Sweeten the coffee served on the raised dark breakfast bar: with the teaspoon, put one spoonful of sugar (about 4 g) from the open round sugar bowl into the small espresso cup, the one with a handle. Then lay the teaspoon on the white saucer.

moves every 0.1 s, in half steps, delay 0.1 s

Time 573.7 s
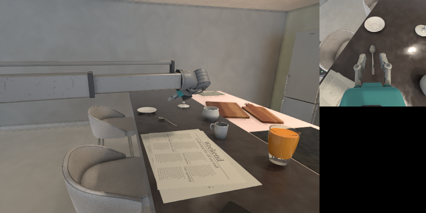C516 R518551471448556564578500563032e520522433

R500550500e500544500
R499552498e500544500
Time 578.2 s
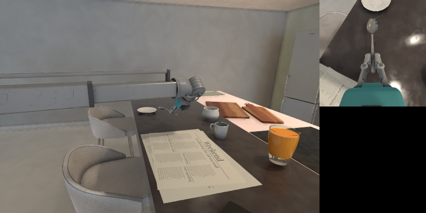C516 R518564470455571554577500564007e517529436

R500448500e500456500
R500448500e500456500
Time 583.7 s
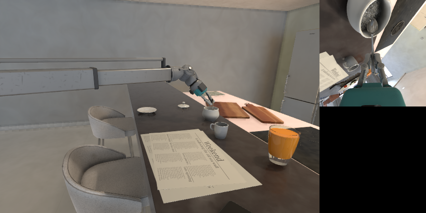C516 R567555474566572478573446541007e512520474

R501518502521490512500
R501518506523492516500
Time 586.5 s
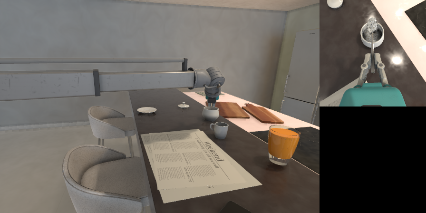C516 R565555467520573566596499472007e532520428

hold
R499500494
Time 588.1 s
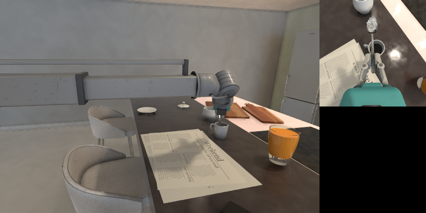C516 R562555423520572566596500471007e527520388

R497500455
R498500470
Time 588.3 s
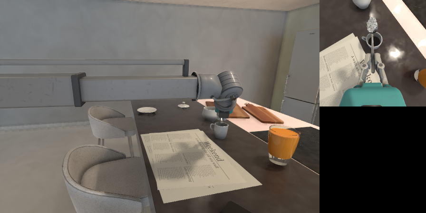C516 R561555416520572566596500471007e527520382

R499500483
R499500492
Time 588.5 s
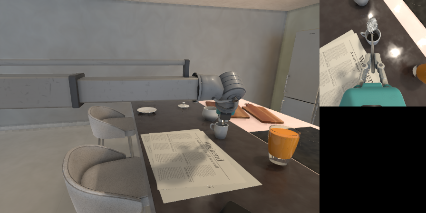C516 R561555412520572566596500471007e527520378

hold
R500498500
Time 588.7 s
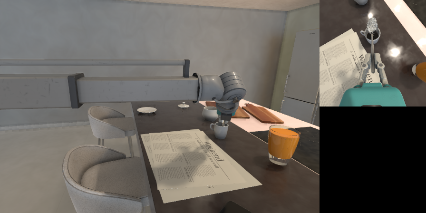C516 R561555411520572566596500471007e526520377

hold
R500500500
R500504500496500495500
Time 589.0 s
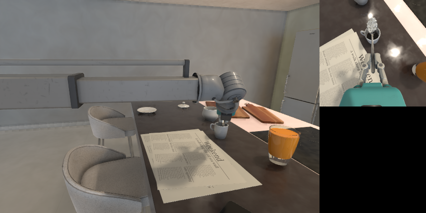C516 R561555411520572566596500471007e526520377

R502508499489500490500
R503512501484500483500
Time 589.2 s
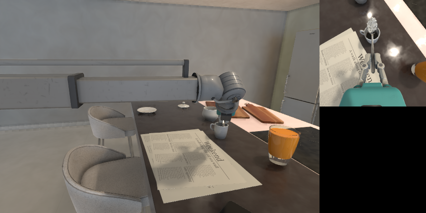C516 R561556411522573565596497471007e526520378

R503512501480498480500
R503510501478496479500
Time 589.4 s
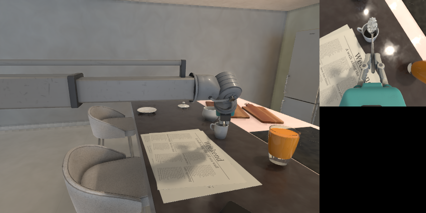C516 R561557411527576560595488472007e524520380

R503508501477498478500
R503506501477498478500
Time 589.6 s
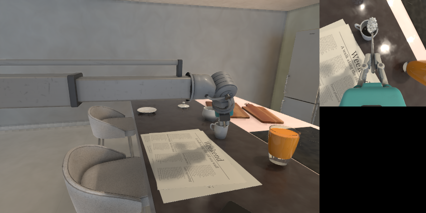C516 R562558411532578553594479475007e522520382

R503504501479496477500
R503502501479494477500
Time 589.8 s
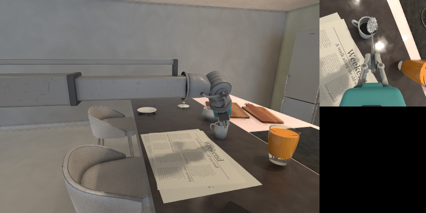C516 R562559411538580547592469478007e520520385

R501500502479494477500
R502496504479492479500
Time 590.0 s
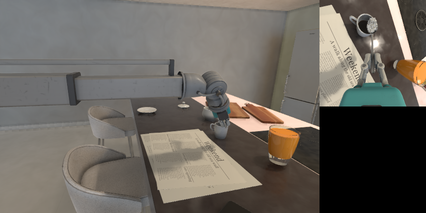C516 R562559411544580541590459484007e517520388

R503494503479492479500
R503492501479492479500
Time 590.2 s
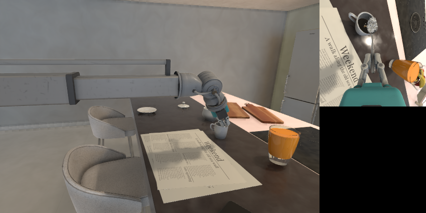C516 R563559412549579537587451490007e515520390

R502490504479492479500
R502488505479490479500
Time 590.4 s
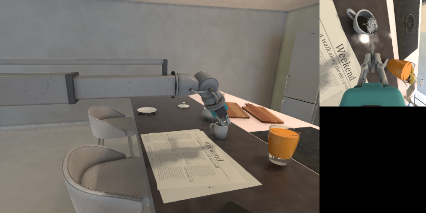C516 R563558412554578532582444497007e513520392

R502486505479490479500
R502486504479490479500
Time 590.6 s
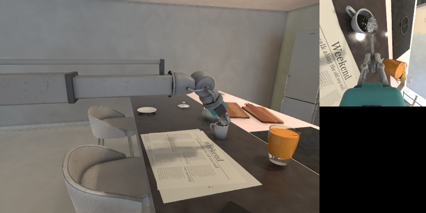C516 R563557413559575528578437504007e510520395

R500484504481488478500
R498484505481486478500
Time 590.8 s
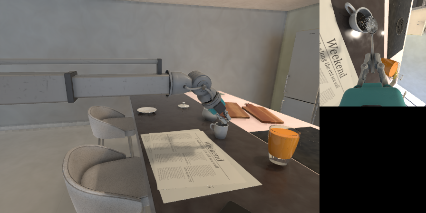C516 R563555413564573525572432513007e508520397

R498482505481486478500
R499482507481486478500
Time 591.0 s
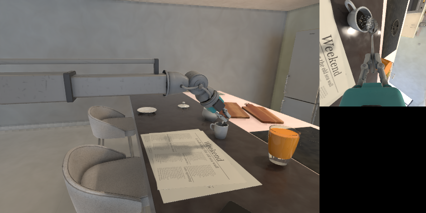C516 R563553414570568523564426524007e505520398

R499480507481486478500
R499480507484486479500
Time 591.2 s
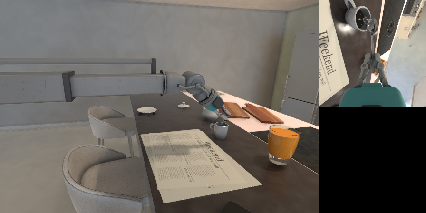C516 R563551414573565522558424530007e504520399

R500480504485486481500
R499484503486488482500
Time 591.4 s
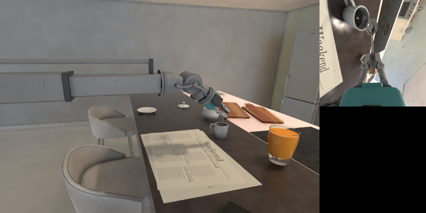C516 R563549415576560522550422538007e502520400

R499486503490490487500
R499492503495494494500
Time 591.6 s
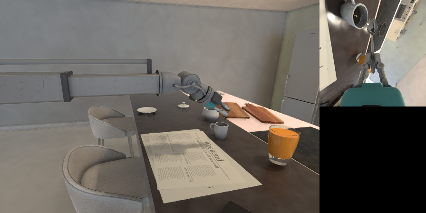C516 R563548415579557523544422544007e501520400

hold
hold
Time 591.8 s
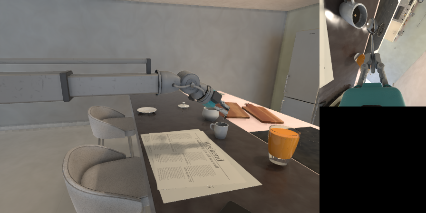C516 R563547416580556523542422546007e500520400

hold
R492498506504498498500
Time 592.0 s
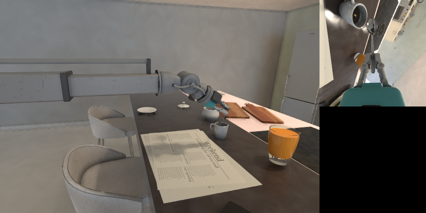C516 R563547416580556523542422546007e500520400

R481498517509498500500
R465498533514496502500
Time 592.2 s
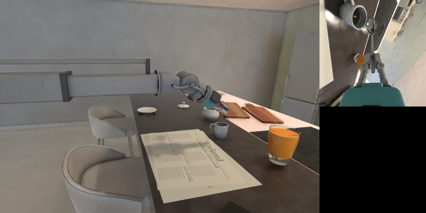C516 R562547417580555525541421545007e500520400

R451498548519494507500
R442500557522492510500
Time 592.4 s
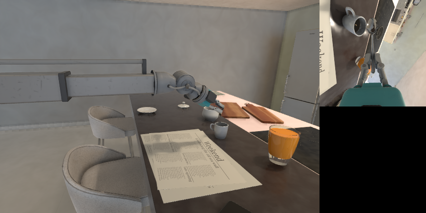C516 R556547422578555531542418539007e494520402

R439502560521492512500
R438504563520492515500
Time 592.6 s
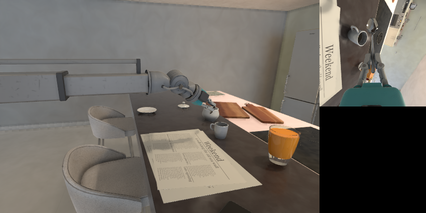C516 R550547429574555538545417534007e489520405

R441504564521492517500
R442506566520492520500
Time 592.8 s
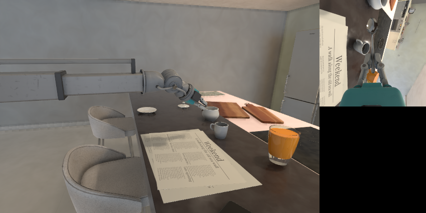C516 R543548436570556544549417529007e485520408

R443510567516490521500
R443512567515490524500
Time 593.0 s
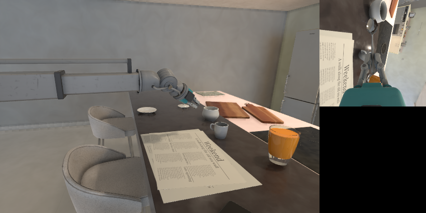C516 R538548441565558549553419526007e484520410

R443512569514490527500
R443512569512492527500
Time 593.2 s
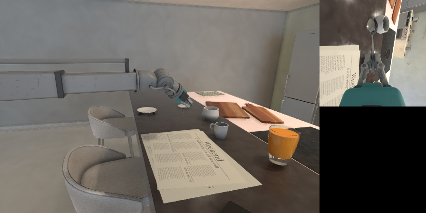C516 R532550449558561554559423523007e481520414

R443514569510490528500
R442514572507490530500
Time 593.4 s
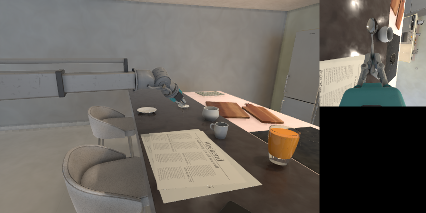C516 R524552459548565560568430522007e478520422

R444514571506490532500
R445516573504490533500
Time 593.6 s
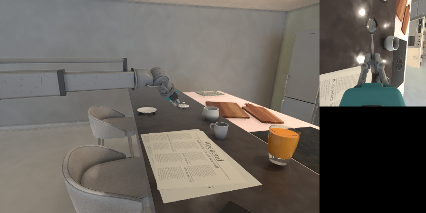C516 R520553465540567562573436523007e477520424

R446516570502490534500
R446514570502490534500
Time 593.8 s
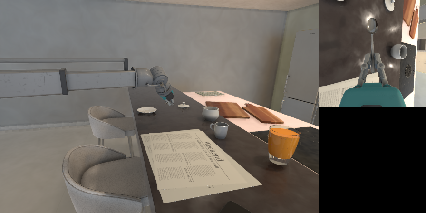C516 R514554472529571564580445525007e477520431

R448512569500490533500
R450510569495488533500
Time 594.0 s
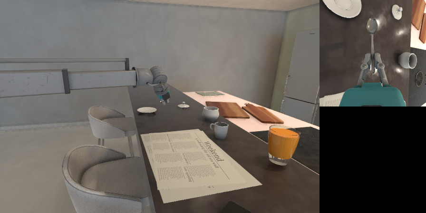C516 R508556480517574565585455528007e477520437

R453510567493488534500
R453508565493490534500
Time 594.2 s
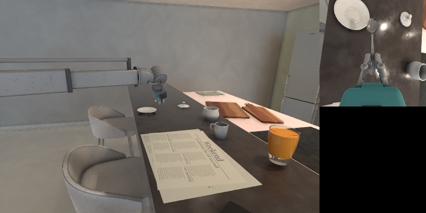C516 R503557488505577564589467532007e477520444

R454506564492490532500
R457502561492490530500
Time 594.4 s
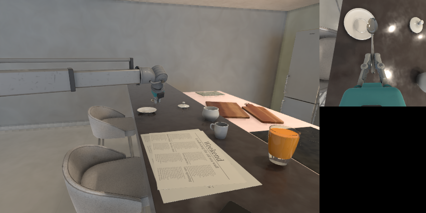C516 R496558497491578561591482537007e479520455

R461502555491492528500
R472500539492494521500
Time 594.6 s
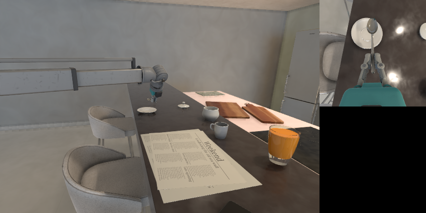C516 R493558501482579559591490540007e480520459

R480500524495496513500
R492498510
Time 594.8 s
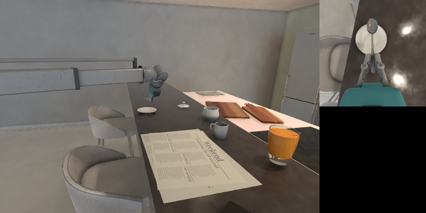C516 R490559505476579556591498542007e480520465

R499498503499500503500
hold
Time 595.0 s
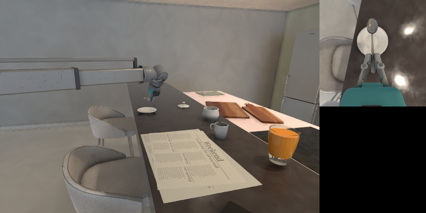C516 R490558506474579556591500542007e481520467

hold
hold
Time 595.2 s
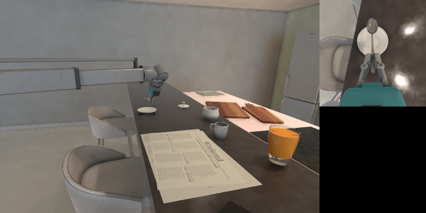C516 R490558506474579556591500542007e481520467

R500502500
R500512500e500512500
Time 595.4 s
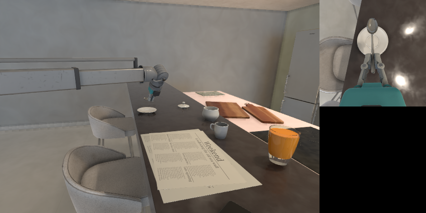C516 R490558506474579556591500542007e481520467

R500528500e500528500
R500544500e498540501
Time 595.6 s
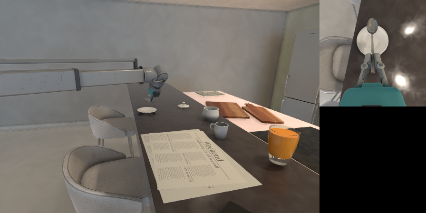C516 R490560506474579556591500542007e481521467

R500554500e497544503
R500556500e497544503
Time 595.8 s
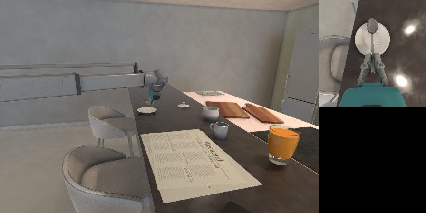C516 R490565506474579555591500542007e481525467

R499554498e499544503
R499546498e499544498
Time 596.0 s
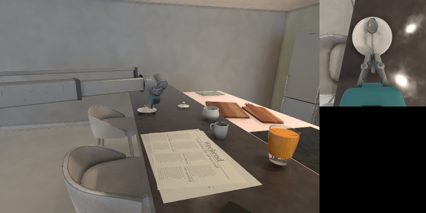C516 R490571506475580554591500542007e481530468

R500530500e502536495
R500512500
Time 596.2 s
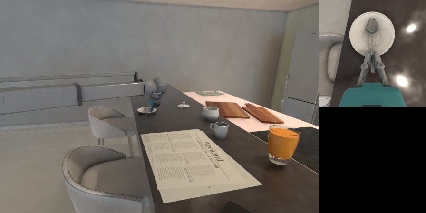C516 R490575506474579555591500542007e481535467

hold
hold
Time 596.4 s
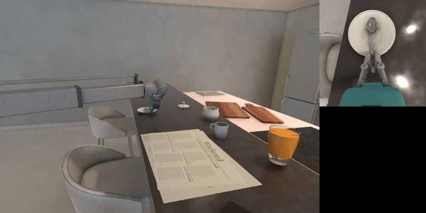C516 R490576506474579556591500542007e481537467

hold
hold
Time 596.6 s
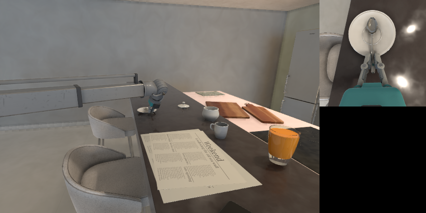C516 R490576506474579556591500542007e481537467

R500500500500500500515
hold
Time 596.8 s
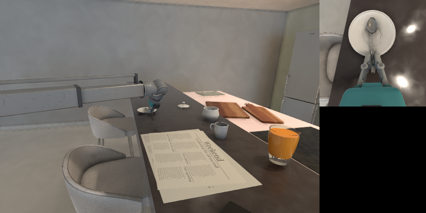C516 R490576506474579556591500542007e481537467

hold
hold
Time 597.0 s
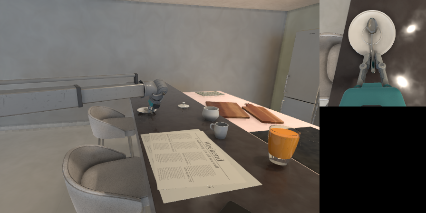C516 R490576506474579555591500542019e481537467

hold
hold
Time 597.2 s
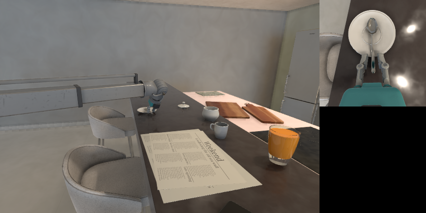C516 R490576506474579555591500542022e481537467

hold
hold
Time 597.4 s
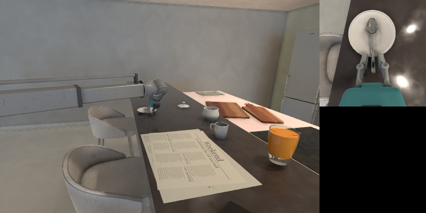C516 R490576506474579555591500542022e481537467

R500498500
R500490500e500490500
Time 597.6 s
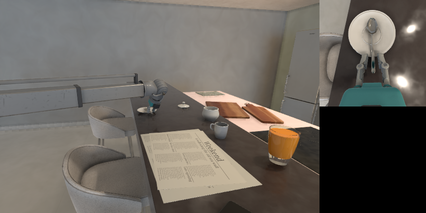C516 R490576506474579555591500542022e481537467

R500474500e500474500
R500456500e501462497
